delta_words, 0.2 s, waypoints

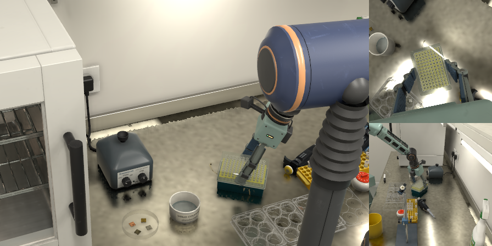R 207 1010 1211, -33 94 7, 21 0 98, 86. Camera 1068, 3 59 81, 100 -5 0

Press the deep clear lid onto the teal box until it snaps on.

R up 3 tipaway 0 close 3
